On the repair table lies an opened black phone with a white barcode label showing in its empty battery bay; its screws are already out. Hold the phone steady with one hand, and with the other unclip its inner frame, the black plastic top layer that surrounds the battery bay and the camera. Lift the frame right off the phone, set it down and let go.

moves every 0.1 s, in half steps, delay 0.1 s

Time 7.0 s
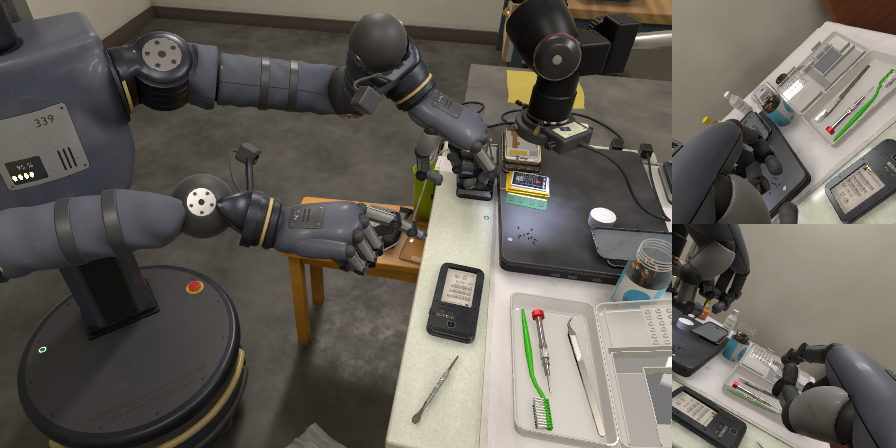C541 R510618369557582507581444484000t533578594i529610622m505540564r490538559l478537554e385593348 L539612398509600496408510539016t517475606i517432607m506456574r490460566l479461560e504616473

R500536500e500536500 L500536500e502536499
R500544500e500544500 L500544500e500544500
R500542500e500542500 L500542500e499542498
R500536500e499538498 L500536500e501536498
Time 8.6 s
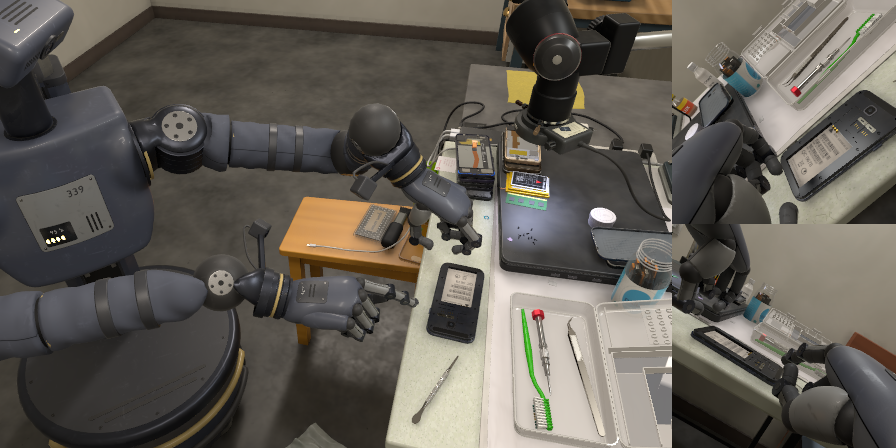C541 R510650369557582507582444484000t533578594i529610622m505540564r490538559l478537554e385625348 L539644398509600496408510539016t517475606i517432607m506456574r490460566l479461560e505648472

hold
hold
hold
L502508493
L505516488500498500500
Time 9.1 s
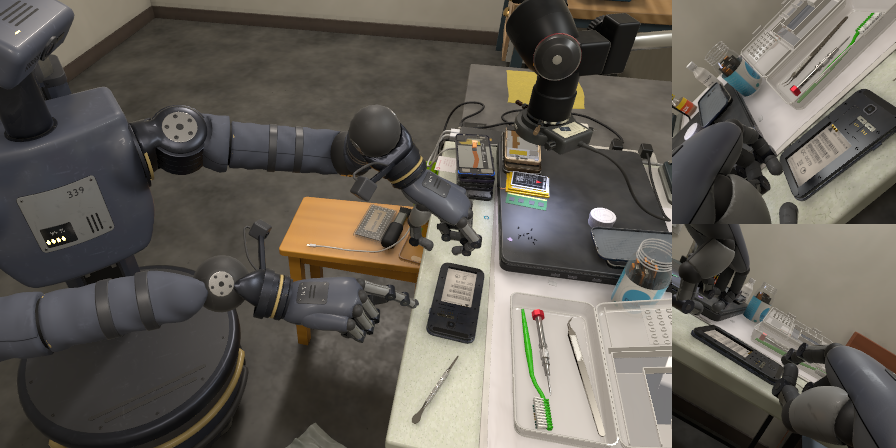C541 R510650369557582507582444484000t533578594i529610622m505540564r490538559l478537554e385625348 L538644398509600496408510539016t517475606i517432607m506456574r490460566l479461560e505649472

L506526486
L505532488
L502528493
L501520498
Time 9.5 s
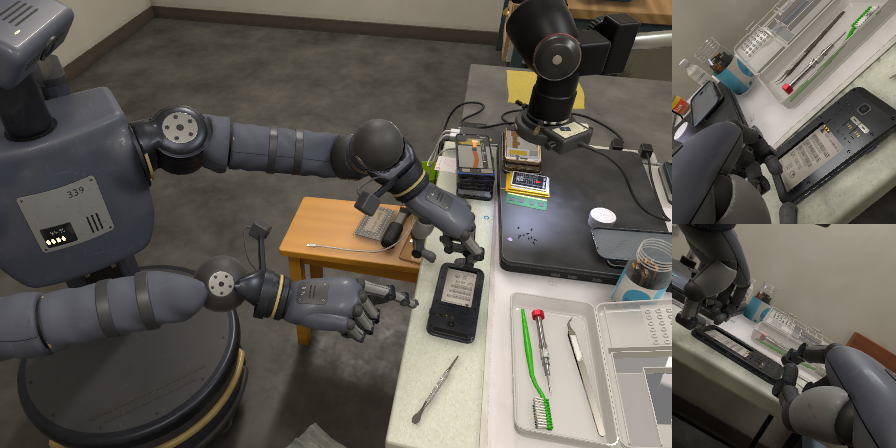C541 R510650369557582507582444484000t533578594i529610622m505540564r490538559l478537554e385625348 L540650395509600496408510538016t517475606i517432607m506456574r490460566l479461560e504651472

L500514500
L500514500
L500512500
L500512500
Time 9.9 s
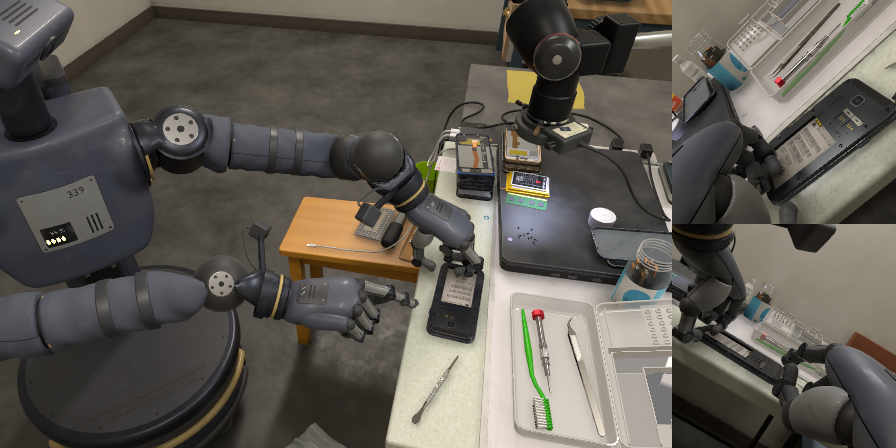C541 R510650369557582507582444484000t533578594i529610622m505540564r490538559l478537554e385625349 L540653395509600496408510538016t517475606i517432607m506456574r490460566l479461560e504652473

L500512500i500500501
L500514500
Li500500502
hold
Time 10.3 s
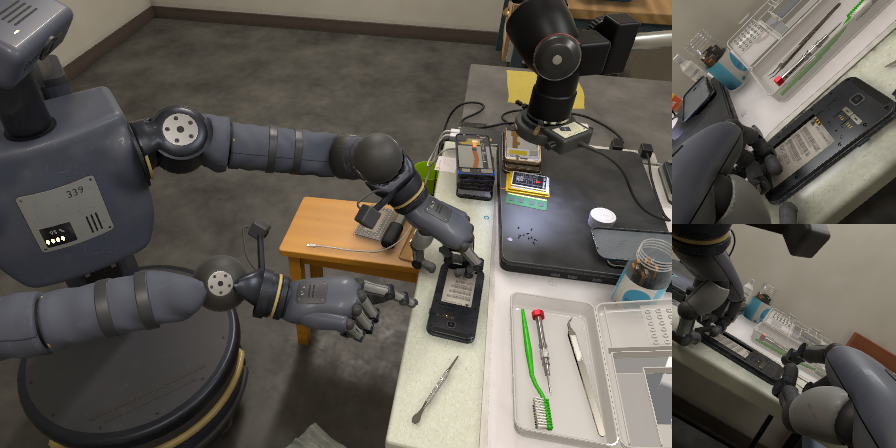C541 R510650369557582507581444484000t533578594i529610622m505540564r490538559l478537554e385625348 L540654395510599495408511538016t517475606i517432606m506456574r490460566l479461560e504652474

Li499500503
hold
Lt501496500i500503502
Lt500495500i500504501
Lt500496500
Lt500498500i500504501
Lt500499500
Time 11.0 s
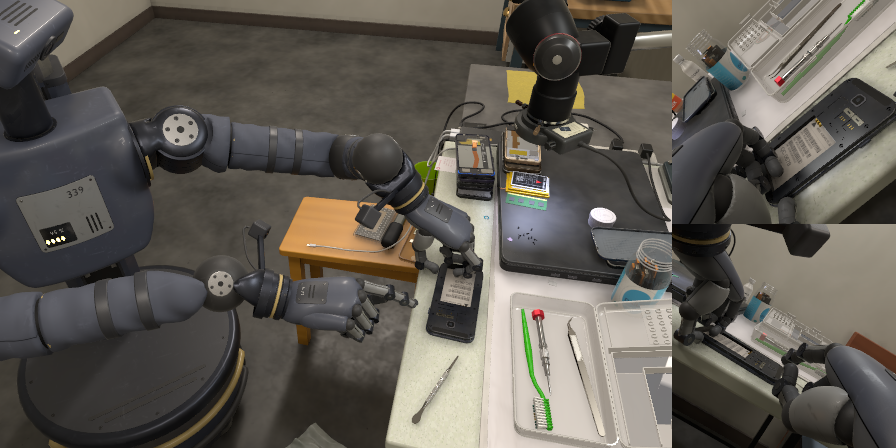C541 R510650369557582507581444484000t533578594i529610622m505540564r490538559l478537554e385625348 L540654395510599495408511538010t517470606i518434606m506456574r490460566l479461560e504652474

Lt500503500i500503502
Li500503502
L498514499i500503502
Li500503502
Li500503502
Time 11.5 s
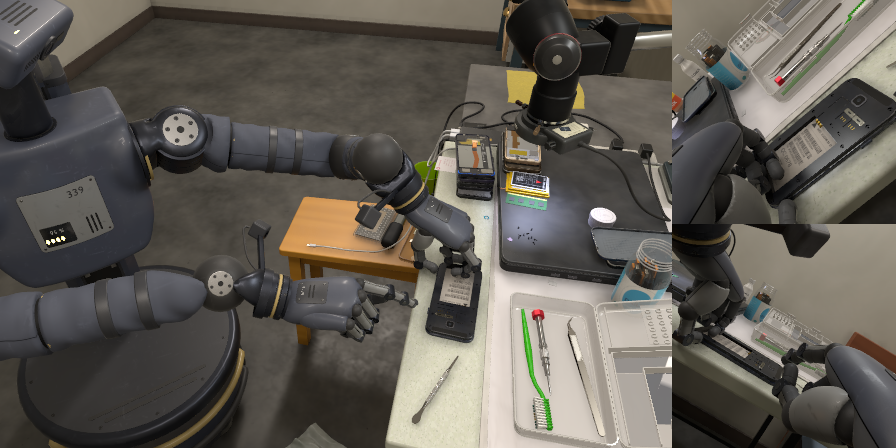C541 R510650369557582507581444484000t533578594i529610622m505540564r490538559l478537554e385625348 L540654395510599495408511538011t517472606i518437606m506456574r490460566l479461560e504652474

Li500503502
hold
Li500503502
hold
hold
Li500503502
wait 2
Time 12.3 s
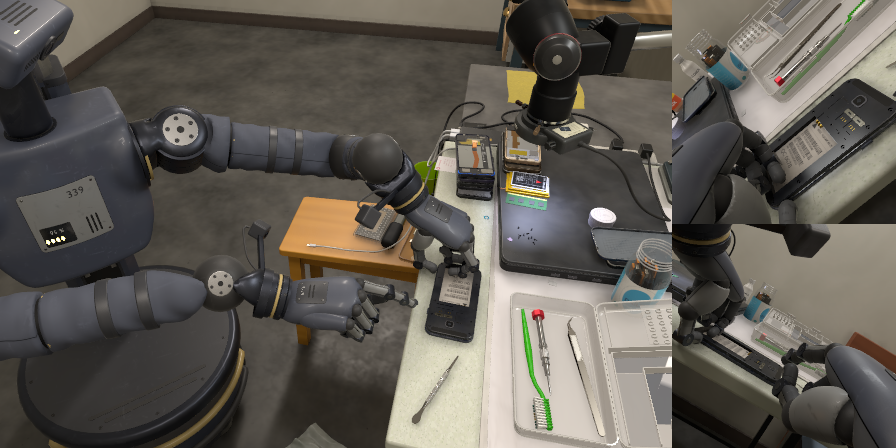C541 R510650369557582507581444484000t533578594i529610622m505540564r490538559l478537554e385625348 L540654395510599495408511538009t517473606i519442606m506456574r490460566l479461560e504652474

Li500502502
Li500502502
Li500502502
Li500502502
Li500502502
Li500502502
Lt500499500i499499502
Lt500496499i500501501m500500498r500500498l500500498
Lt500493498i500503500m500500497r500500497
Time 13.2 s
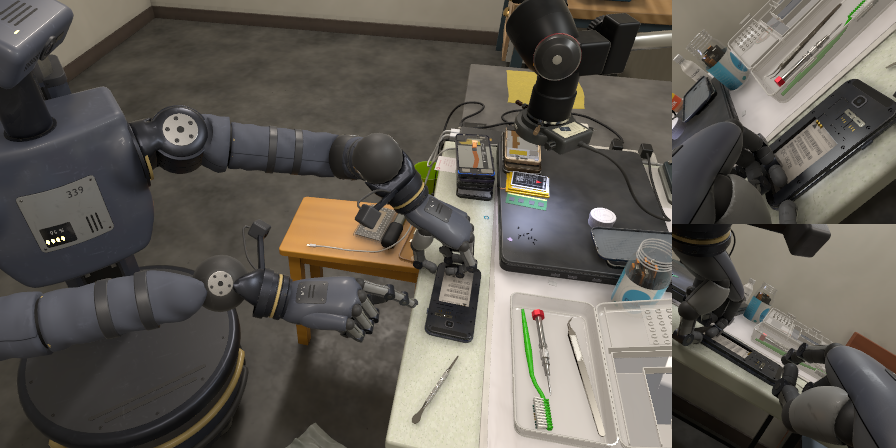C541 R510650369557582507581444484000t533578594i529610622m505540564r490538559l478537554e385625348 L540654395510599495408511538007t517473606i519445606m506456574r490460566l479461560e504652474

Lm500500497r500500497l501500497
Li500503500m500500497r500500497
Lm500500497r500500497l501499498
Lm500500497r500500497l500500498
hold
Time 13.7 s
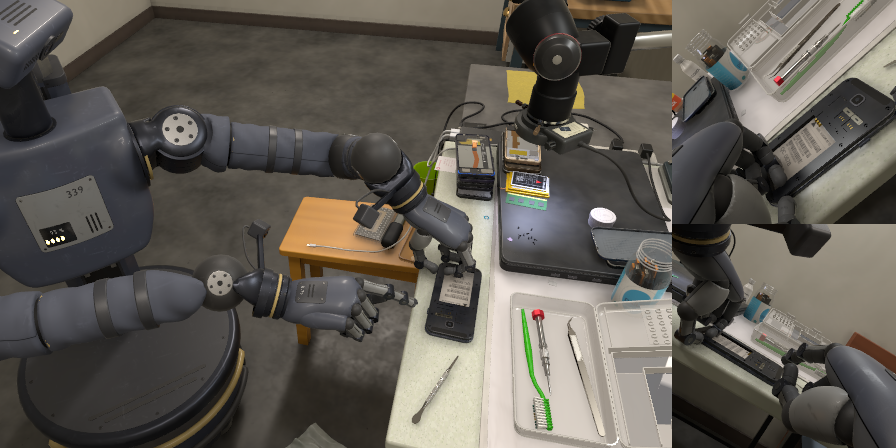C541 R509650369557582507581444484000t533578594i529610622m505540564r490538559l478537554e385625349 L540654395510599495408511538004t517469607i519445606m506456569r490460561l479460556e504652474

Lm500500497r500500497l500500498
hold
L496516495m500500497r500499498l500499498
L488514489
L478514483m500499497r500499498l500499498
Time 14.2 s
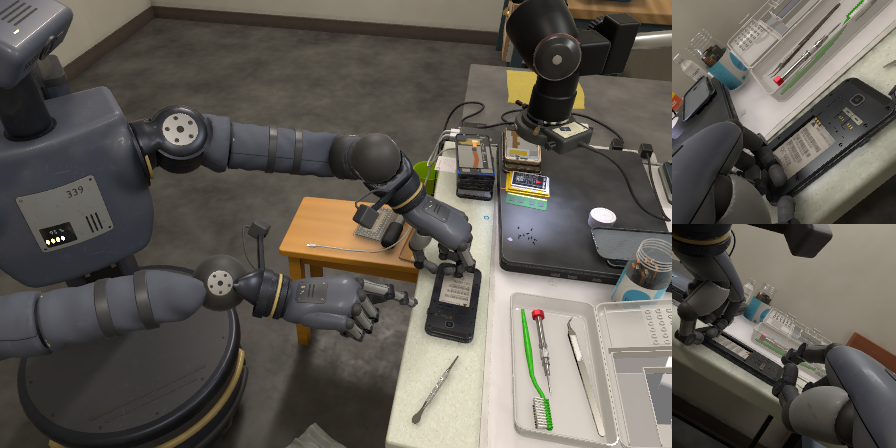C541 R510650369557582507581444484000t533578594i529610622m505540564r490538559l478537554e385625348 L539654395510599495408511537004t517469607i519445606m506456565r490459558l478460553e504652474

L471514479
L471514479
L473514481r499498499l500499499
L478514483
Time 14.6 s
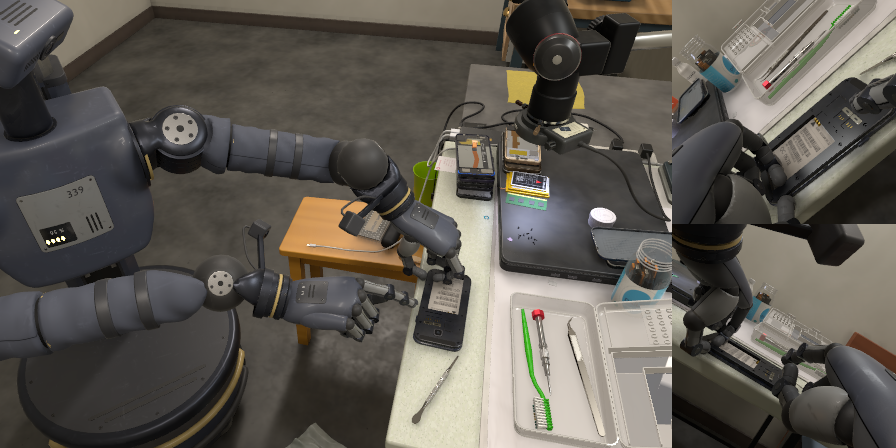C541 R510650369557582507581444484000t533578594i529610622m505540564r490538559l478537554e385625348 L534654391510599495408511537004t517469607i519444606m506455563r490459556l478459551e504653470

L484514488
L489514493
hold
hold
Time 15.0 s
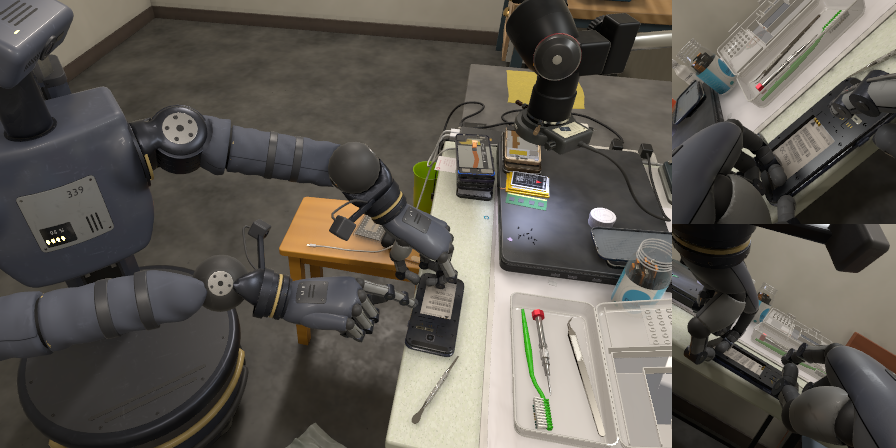C541 R510650369557582507581444484000t533578594i529610622m505540564r490538559l478537554e385625348 L532654389510599495408511537004t517468607i519444606m506455563r490457556l478458551e504654468

R509504503
R520508511500498500500
R528512517 L499514498
R534514517502498499500 L499512498
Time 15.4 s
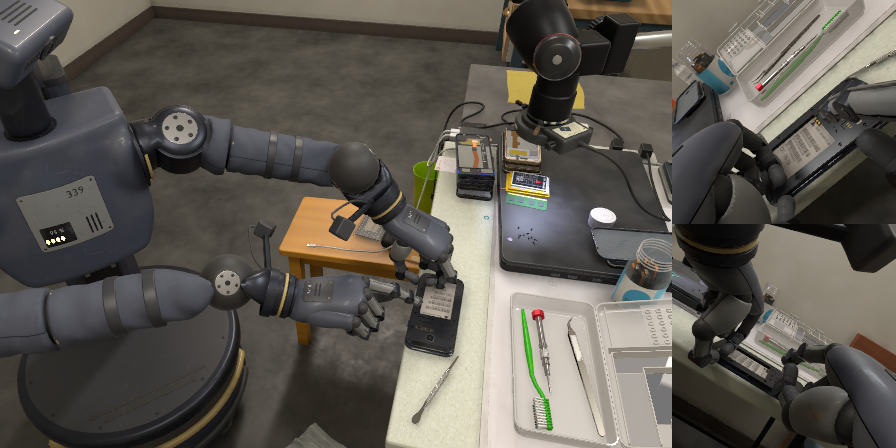C541 R512651370557582507582444484000t533578594i529610622m505540564r490538559l478537554e386626350 L531654389510599495408511537004t517468607i519444606m506455563r490457556l478458551e504654468

R534520517
R530524516499498498500
R519522509
R509520502500500500500 L499510498
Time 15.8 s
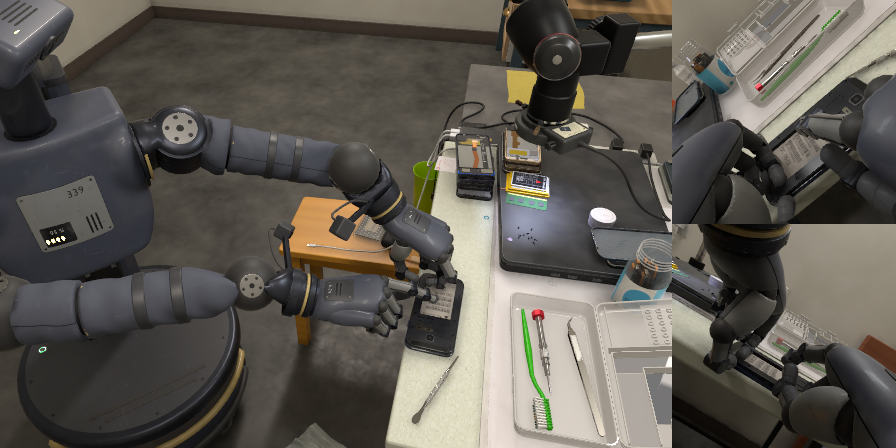C541 R519655375558581508581444486000t533578594i529610622m505540564r490538559l478537554e392628357 L531654389510599495408511538004t517469607i519444606m506455563r490457556l478458551e504654468

R502520499
R500518500 L502510499
R500514500
R501514498 Lt500498498i500503499
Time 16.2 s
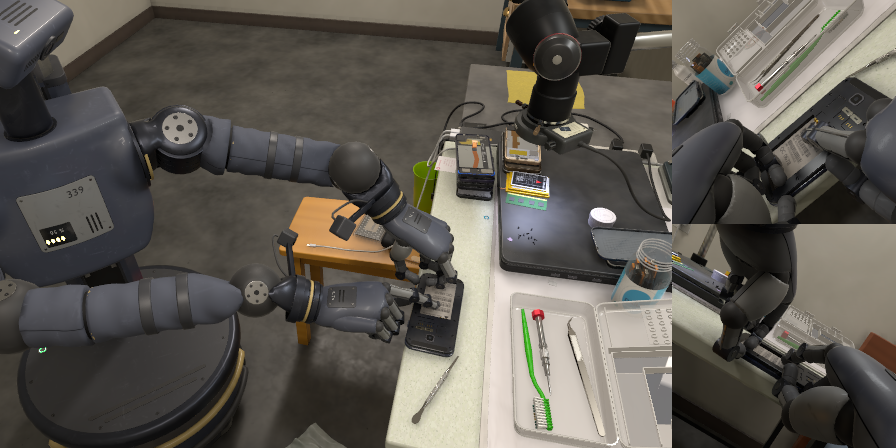C541 R519659375558581508581444485000t533578594i529610622m505540564r490538559l478537554e393631358 L532654389510599495408511538004t517469607i519445606m506455563r490457556l478458551e504654468

R502514499 Lt500499500i500501500
R502512499i499499500 Lt500501500i500499500
Lt500503500i500498500
L502508499t500504501i500497501
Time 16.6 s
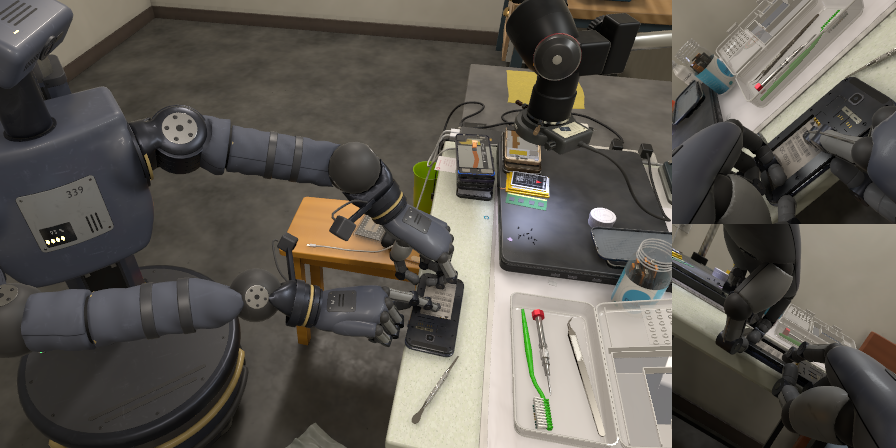C541 R519661374558581508581443485000t533578594i530613620m505540564r490538559l478537554e393632358 L532654389510599496408511538005t517469607i519444605m506455563r490457556l478458551e504654468

Ri499496501 Lt500503500
Ri499495502
Lt500496500i499500503m500501512r500503510l501503509
R500506500 Li499501503
Ri498494502 Lt500495500r500501508
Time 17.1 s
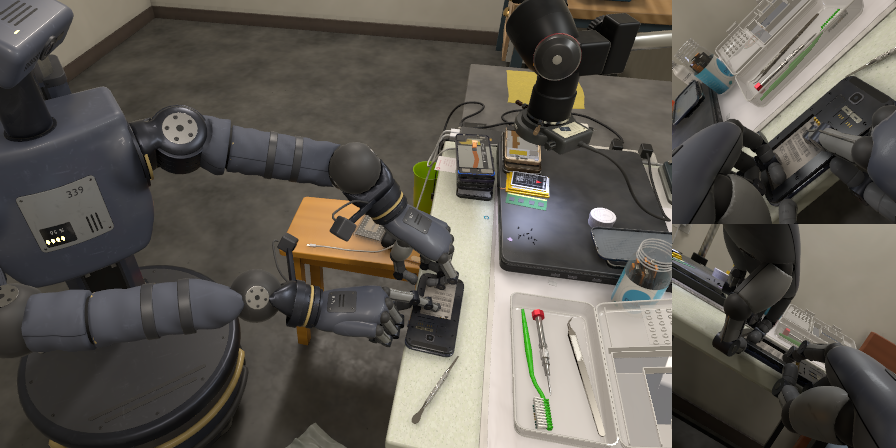C541 R519661374558581508581443485000t533578594i529613620m505540564r490538559l478537554e393633358 L532654389510599496408511538007t517471607i519443605m506456566r490459558l478459553e504654468

Lt500499499i499498502
Ri498493502 Lt501492496i501504499m500500499r500500499l500500499
Lt502485492i502511494m500500497r500500497l501500497
Ri499493503 Lt502481489i503515492
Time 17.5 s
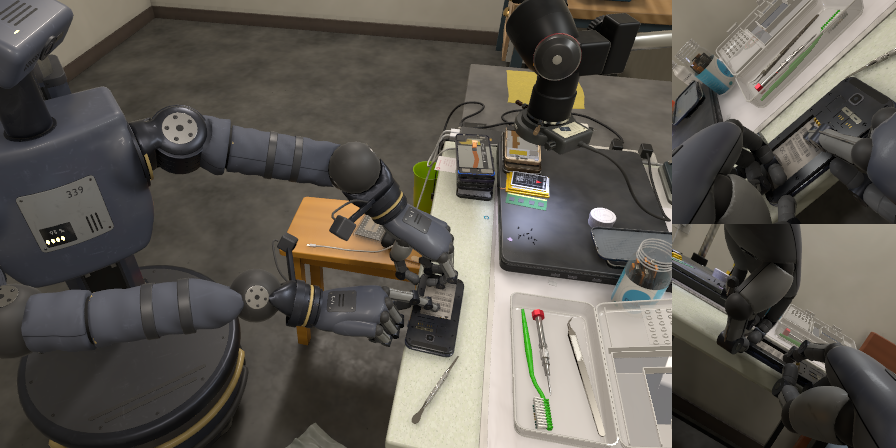C541 R519661375558581508581443485000t533578594i529612620m505540564r490538559l478537554e393633358 L531654389510599496408511538003t518468607i519444606m506456573r490460565l478461559e504654468

Li502515491m500500497r500500497l501499497
Ri499492503 Lt501480488i501516490m500500497r500500497
Ri499491503 Lm500500497l500500498
Lm500500497r500499497l500500498
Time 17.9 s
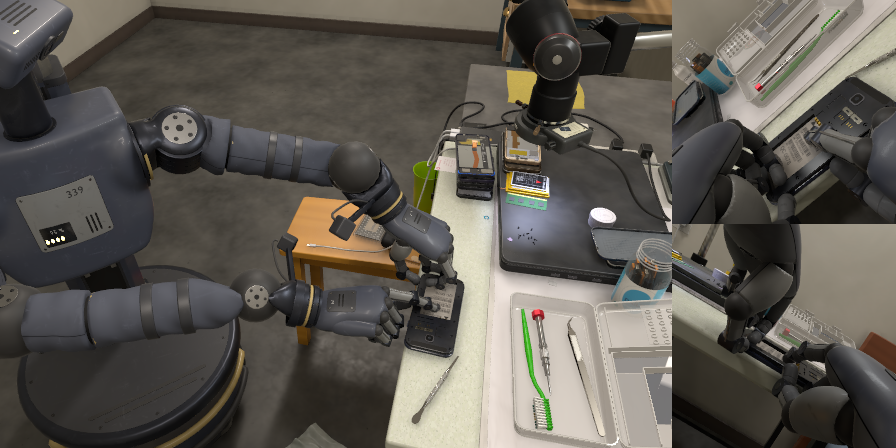C541 R519661375558581508581443485000t533578594i529612621m505540564r490538559l478537554e393633358 L531654389510599496408511538002t518467607i519444606m506456569r490460561l479460555e504654467

Ri499491503 Lt503478485i504519488m500500497l500500498
Lt504473481i505523484m500500497r500499497l500499498
Ri499491503 Lt504473480i505523483m500500497l500499498
Ri499490504 L502508499t504473481i506523483m500500497r500499498
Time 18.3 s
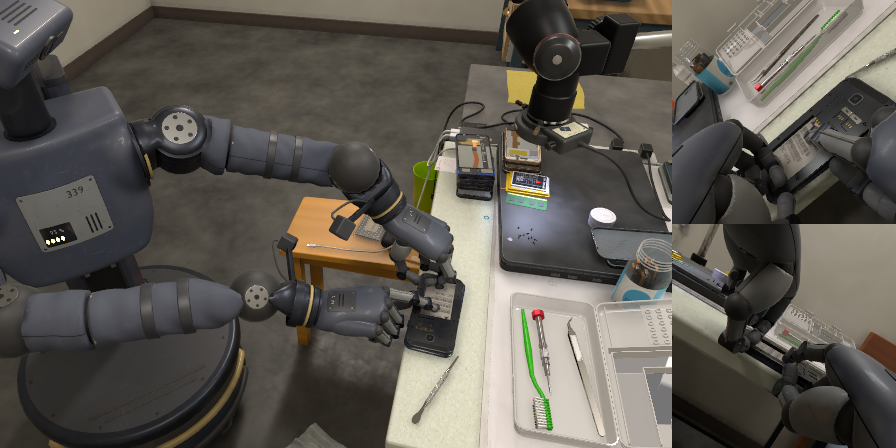C541 R519661374558581508581443485000t533578594i529611621m505540564r490538559l478537554e393633358 L531654389510599496408511538001t518466607i519445606m507456566r490459558l479460553e504654467

Lm500499498l500499499
hold
Lt503474482i506523481r500499499
Ri499490503
Ri499489503
Lt503476485i506523482
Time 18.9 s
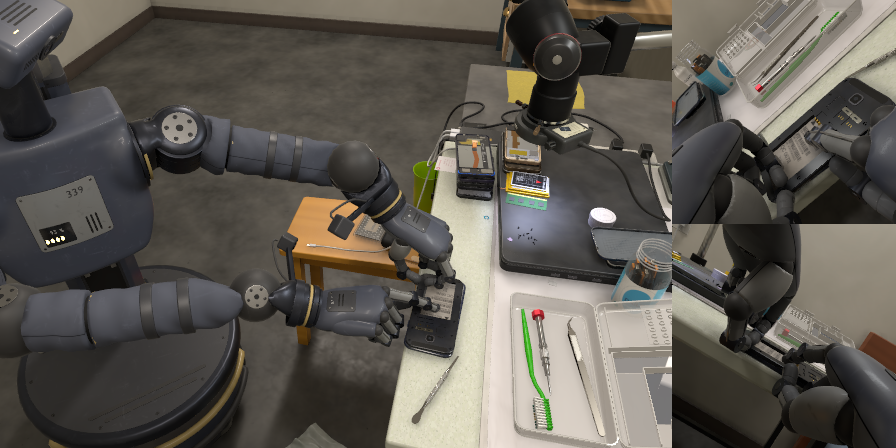C541 R519660374559581508581443485000t533578594i529611621m505540564r490538559l478537554e393633358 L531653389510599496408511538000t518465606i519445607m507455563r490457556l478458551e504654468

L506508498t502480488i505520485m500500499r499499499l500500499
L506506498t501484492i504516489
R502506499 L504504499t500486493i503514490
R502504499e502504501 L504504501t500488494i503513491
R502502499i498489503e502506501 L504502501t500489495i502512492
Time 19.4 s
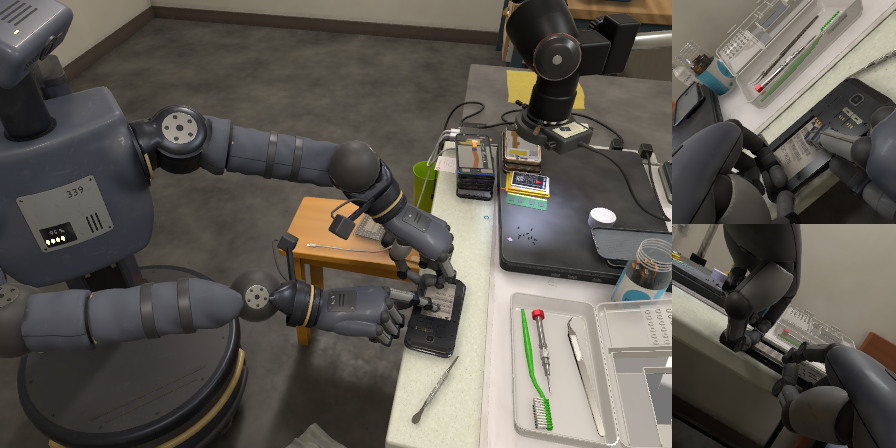C541 R519660374558581508581443485000t533578594i529610621m505540564r490538559l478537554e393632358 L531653389510599496408511538000t518465606i519445607m507455562r489457555l478458550e504654467

R502500499e503504503 Lt500490495i502511492
R504496501 L504500499t500491496
R504492501 L501496498i500511492
R502480499i500495502m500501501 L499492498i500510493
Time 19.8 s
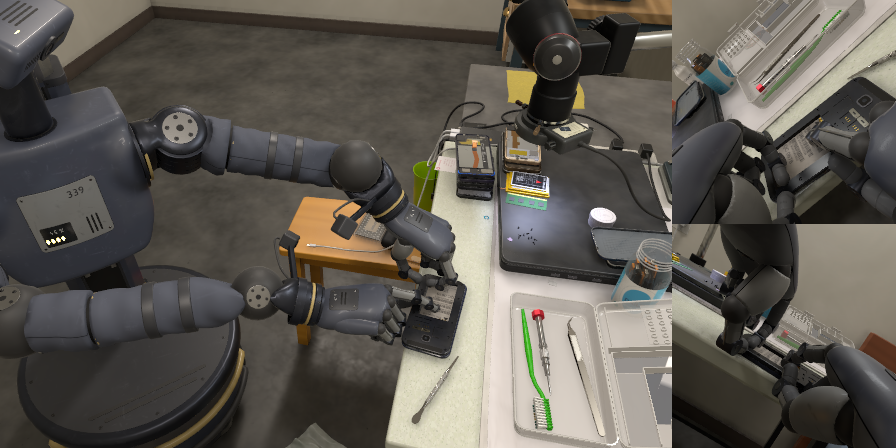C541 R520659374558581508581443485000t533578594i528605623m505540563r490538559l478537554e394633359 L532653389510599496408510538001t518466606i521445608m507455562r489457555l478458550e504654467

R496466499i500498501 L498486501t500492497
R480454504i501505499 L498476501
R464450506i501508497 L498468501
R448450509i501507497 L500466500
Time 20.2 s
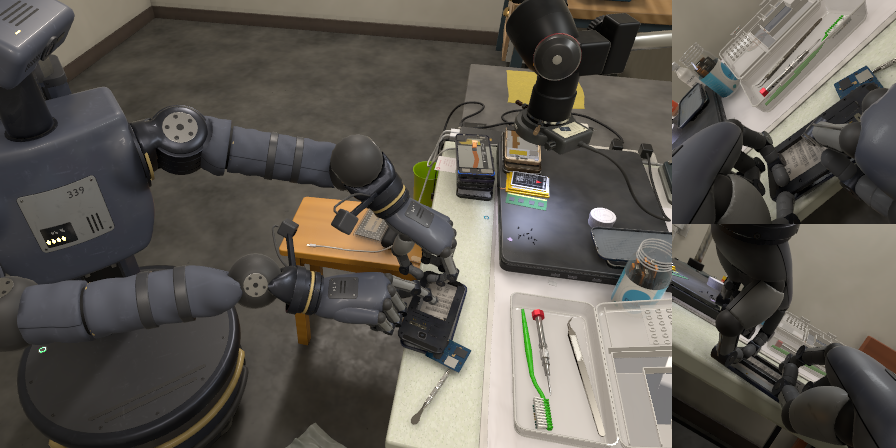C541 R519653375558581508581444485000t533578594i528602624m505540564r490538559l478537554e393629357 L532650389509600496408510538000t517465606i521445607m507455562r489457555l478458550e504653465

R437454512e453468453 L500468500e504480493
R437466512i500502500e454474457 L500474500e505476496
R445478512i500501500 L500482500e504478501
R467490508 L499492498
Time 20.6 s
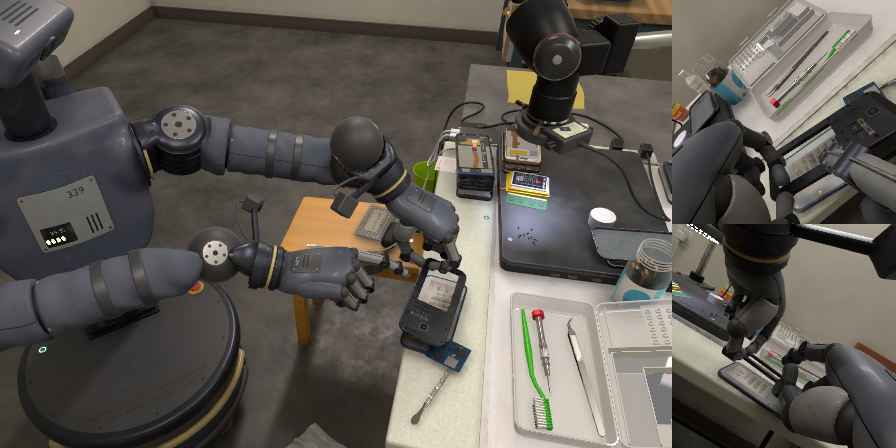C541 R506643377558581508581444485000t533578594i529610621m505540564r490538559l478537554e383623348 L532643389509600496408510538000t517465606i521445607m507455562r489457555l478458550e505648463

L500498500
Lt501496499i500508494
Lt501497499i499506496
L501498504
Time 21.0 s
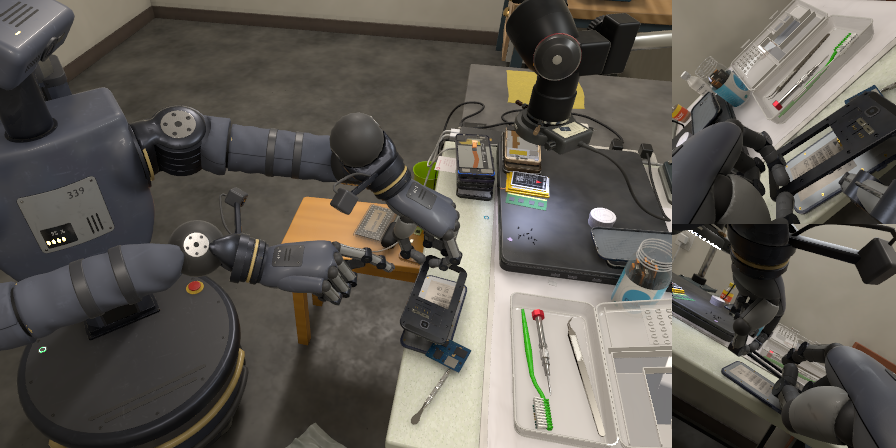C541 R502642378558581508581444485000t533578594i529610621m505540564r490538559l478537554e380622345 L532642389509600496408510538000t517466606i520445607m507455562r489457555l478458550e506647463

L506498521499498498500
L514500542499498496500
L521502565498496494500
L528500579496494495500
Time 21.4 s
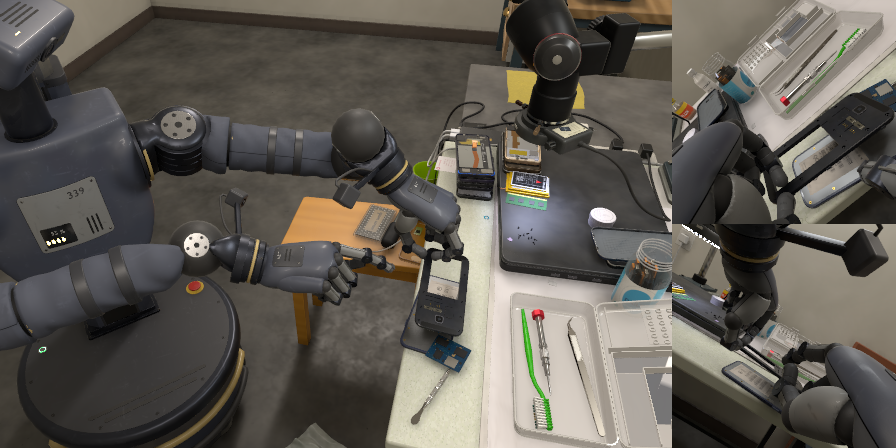C541 R502642378557581508582444485000t533578594i529610621m505540564r490538559l478537554e380622345 L533642392510599496408511537001t518466607i519445607m507455562r489457555l478458550e505647468

L529500585496494495500t500497499i501505497
L530500587498494492500m500500501r500500501l501500501
L527498586498494492500
L526498580498496494500i501505496e433364626
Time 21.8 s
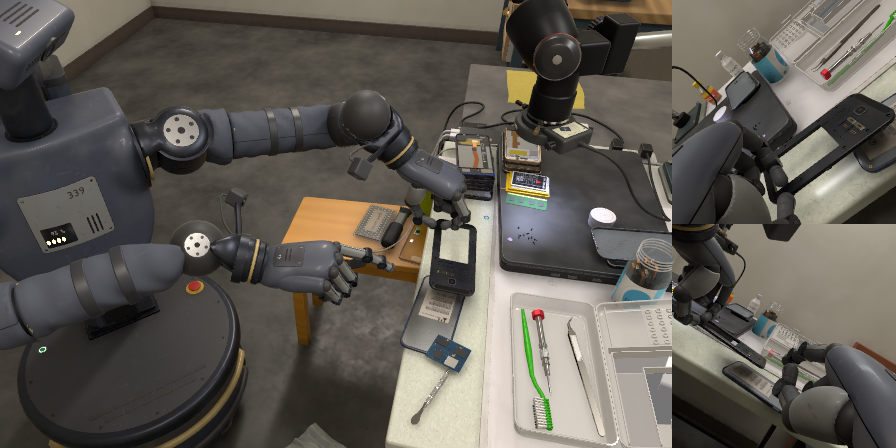C541 R502642378557581508582444485000t533578594i529610621m505540564r490538559l478537554e380622345 L539643410515599495407516533001t518466607i519445608m507455562r489457555l478458550e501639492

L522508568498496494500t501496498i502506495e433390591
L519524559496496495500t501495498i502507495
L513536536
L504534513
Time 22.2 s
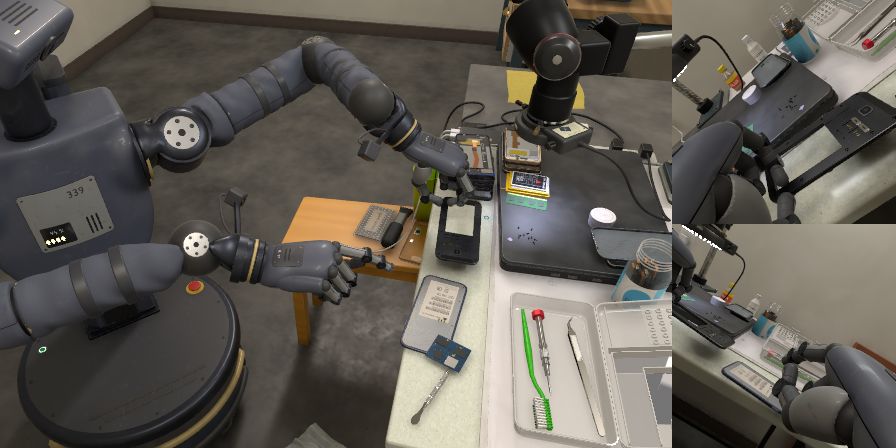C541 R502642378557581508581444485000t533578594i529610621m505540564r490538559l478537554e380622345 L545645427520598494407521530001t518466607i520445607m507455563r490457556l478458551e487616514

L501528502t500494498i500508495
L500520500t500497499i499505497r500500499
L500514500i500504497
L500512500i501505497
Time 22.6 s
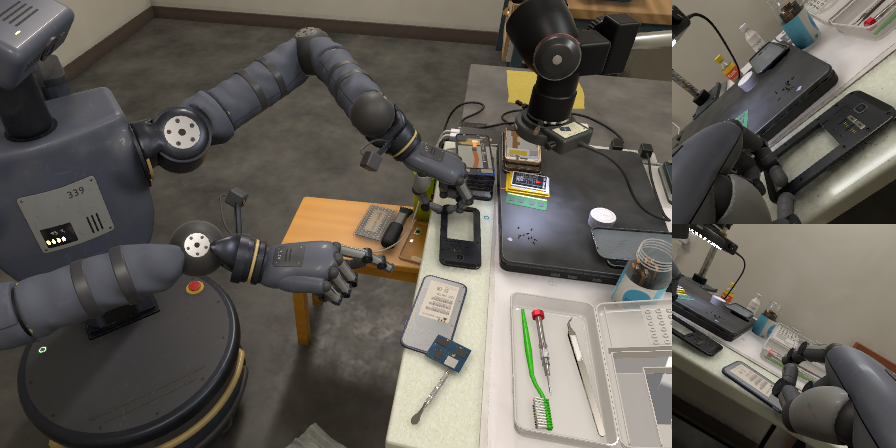C541 R502642378557581508582444485000t533578594i529610621m505540564r490538559l478537554e380622345 L546652429521598493407522529001t518466607i519445607m507455563r490457556l478458551e485614516

L500510500
L500508500
Li501505496
Lt500495498i501507495
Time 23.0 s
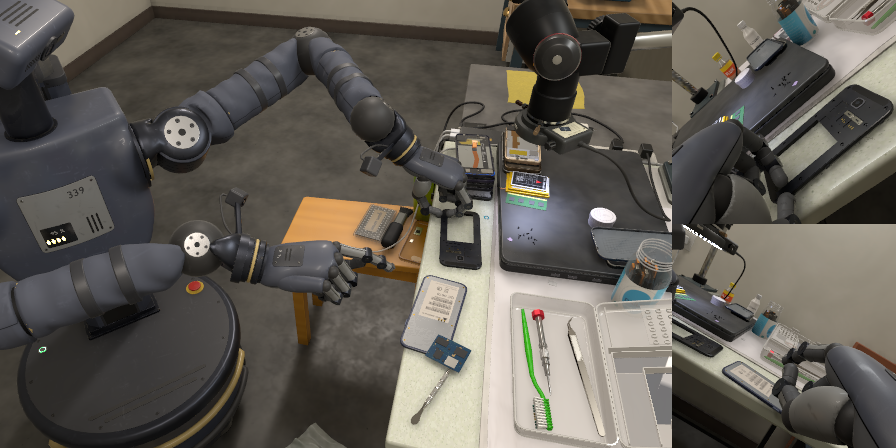C541 R502642378557581508582444485000t533578594i529610621m505540564r490538559l478537554e381622345 L546654429521598493407522529001t518466607i519445607m507455563r490457556l478458551e485614516

Li502508495
Lt500494498
Li501507495
Lt500498499i500503498
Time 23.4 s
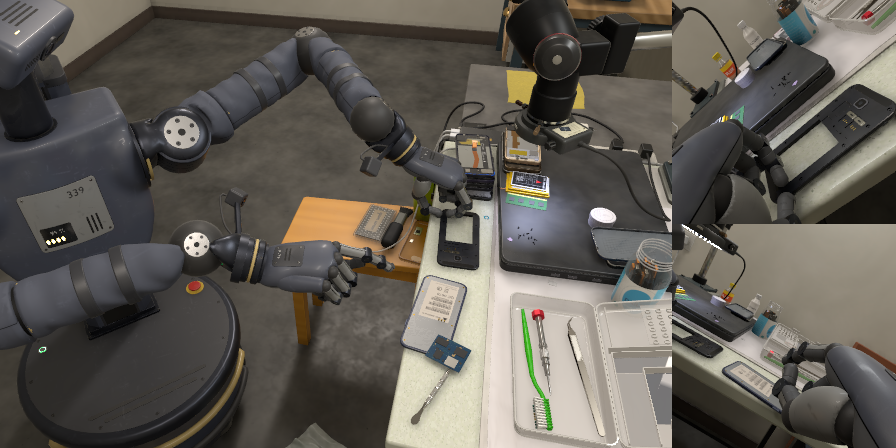C541 R502642378557581508581444485000t533578594i529610621m505540564r490538559l478537554e381622345 L546654429521598493407522529001t518466607i520445607m507455563r490457556l478458551e485614516

Lt500501500i499499500
Lt500502500i500498500
Lt500504500i500497500
Lt500505501i499496500
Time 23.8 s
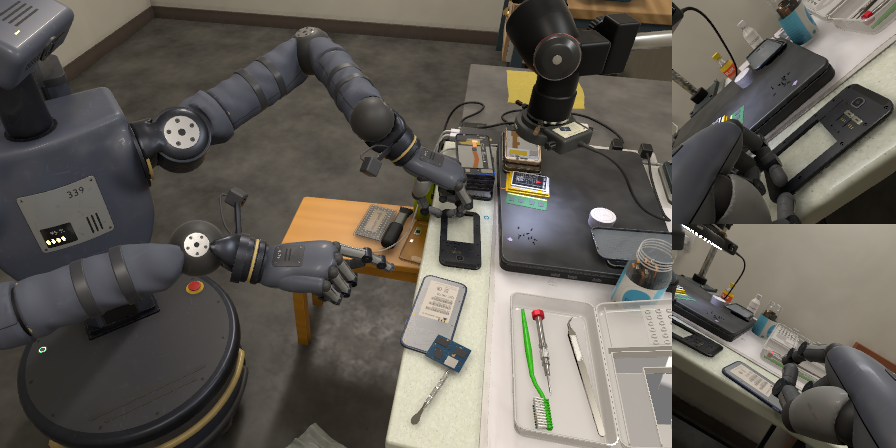C541 R502642378557581508581444485000t533578594i529610621m505540564r490538559l478537554e380622345 L546654429521598493407522529002t518466606i519444607m507455563r490457556l478458551e485614516

Lt500506501i499494500m500501505r500501502l500501503
Lm500500506r500502506
Lt499507501i499495501m500500506r500501504l501503504
L498498499t499509501i499495500m500500506r500503504l501501505
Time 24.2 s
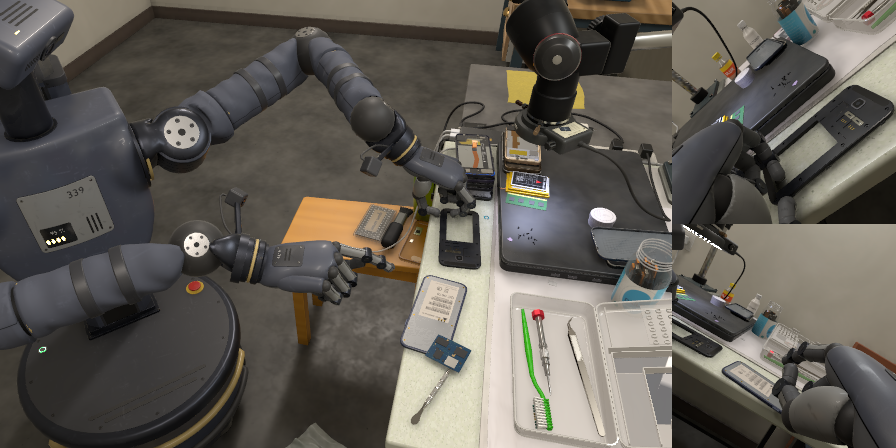C541 R502642378557581508581444485000t533578594i529610621m505540564r490538559l478537554e380622345 L546654429521598494407522529009t518470606i518438607m507456567r490458558l478459553e485614516

L498494499r500502504
Lt500506501i500498500m500501503
Lt500502501l500500502
L500498500t500498499m500500501r500499502
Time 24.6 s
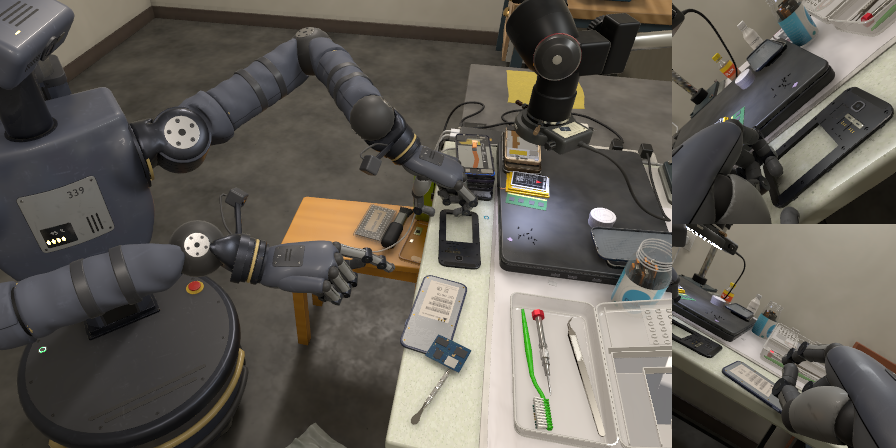C541 R502642378557581508582444485000t533578594i529610621m505540564r490538559l478537554e380622345 L546653429520598494407521529020t517479606i517433607m507456573r490461564l479461558e485614516

Lt500496499
Lt500495500
R500492500e500494500 L500492500e500492500
R500478500e500478500 L500478500e500478500
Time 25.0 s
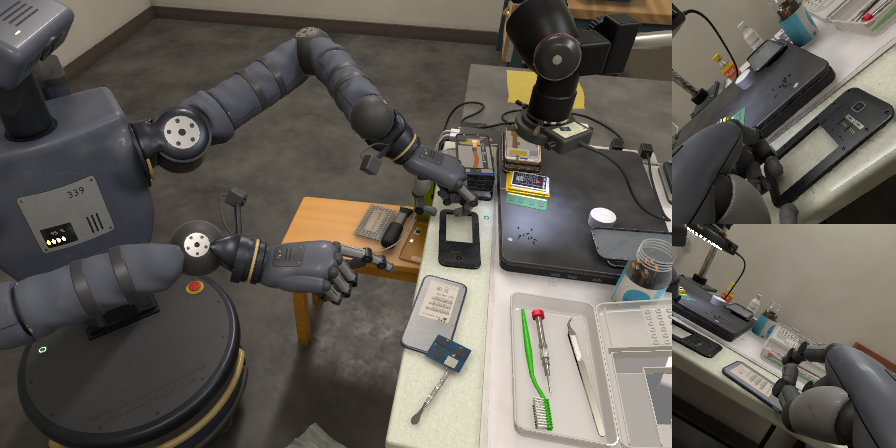C541 R502641378557581508582444485000t533578594i529610621m505540564r490538559l478537554e380622345 L546653429521598494407522529016t517475606i517433608m507456574r490460566l478461560e485614516

R498462501e500464500 L500462500e502464499
R498452501e500454500 L500450500e502458499
R499444498e498448501 L500444500e502456499
R499450498e500450500 L498450501e500454500
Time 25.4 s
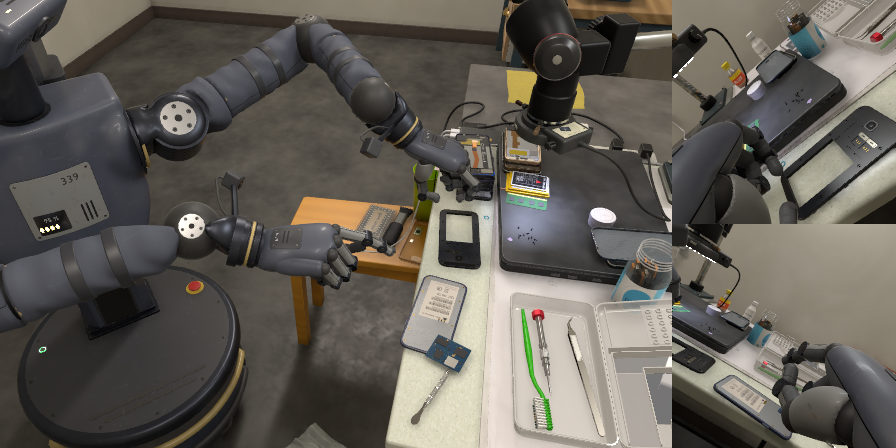C541 R502634378557581508581444485000t533578594i529610621m505540564r490538559l478537554e380614345 L546645429521598493407522529015t517474607i517433608m507456574r490460566l478461560e485607516

R500454500e500454500 L498454501e500454500
R500458500e500456500 L500456500e500454500
R500460500e500460500 L500460500e500454500
R498470501e499468498 L500470500e500458500
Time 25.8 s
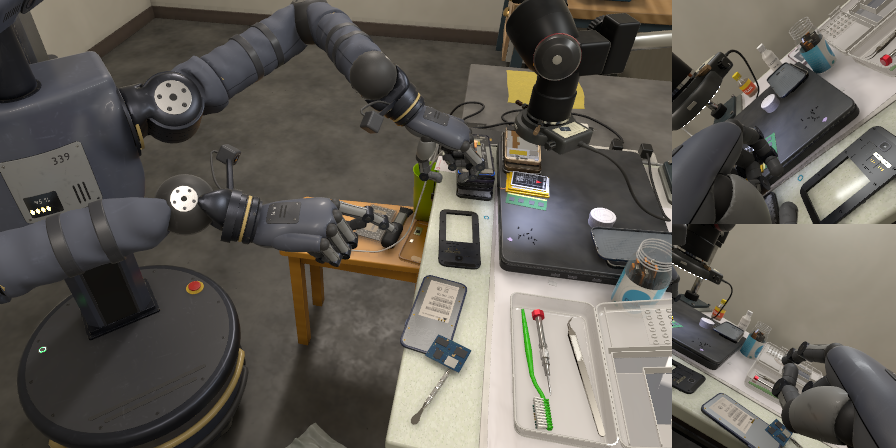C541 R502622378557581508582444485000t533578594i529610621m505540564r490538559l478537554e380604345 L546633429521598493407522529015t517474607i517433608m507456574r490460566l478461560e485597516

R498486501e499482498 L500486500e500476500
R500498500 Le500494500
hold
hold
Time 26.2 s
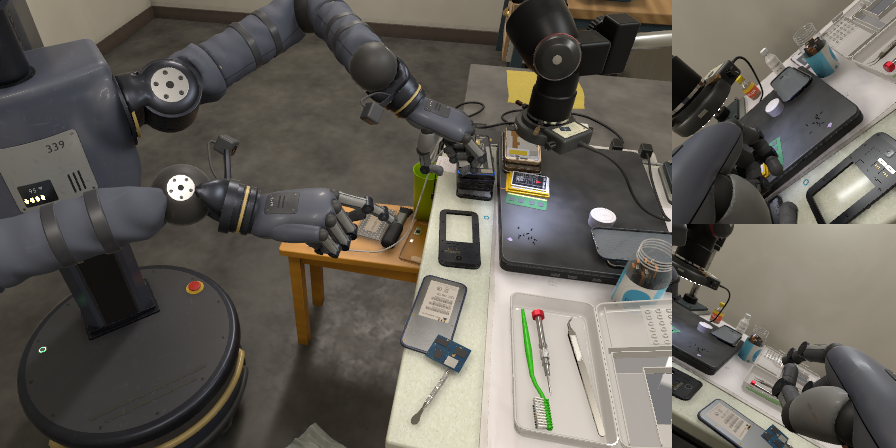C541 R502620378557581508582444485000t533578594i529610621m505540564r490538559l478537554e380599345 L546631429521598494407522529015t517474607i517433608m507456574r490460566l478461560e485592516

hold
R493498498 L497498490502508499500t500503500i500496500
R486498496 L498500478502516501500t498510501i498489500
R479500492 L496502466502526501500
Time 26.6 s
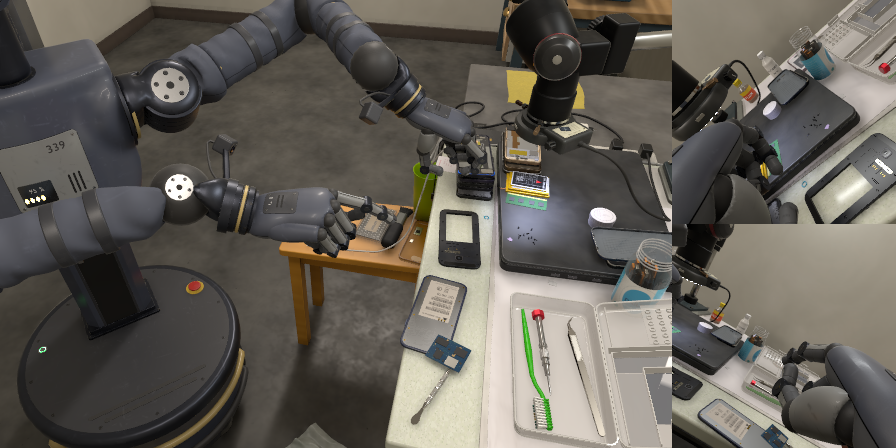C541 R501619378557581508582444485000t533578594i529610621m505540564r490538559l478537554e380599345 L546630428520598494408521533018t517476607i517430608m507456574r490460566l478461560e485592516

R474500489 L494504460504532501500t499507500
R472500490 L494504458505536503500i500498500
R472500490 L493504456503536503500
R472500491 L493504456503536503500
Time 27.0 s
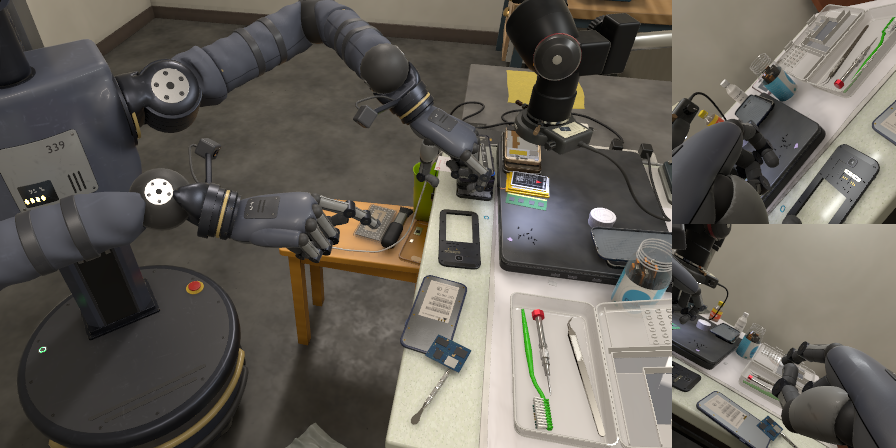C541 R496619375558581508581444485000t533578594i529610621m505540564r490538559l478537554e376600341 L544631419517598492419518555031t516484607i516422608m507456574r490460566l478461560e489596513

R472500491 L495502456505534503500
R472500490 L495502456504534501500
R472500491 L493504456502536501500
R472500491 L493504456503536503500
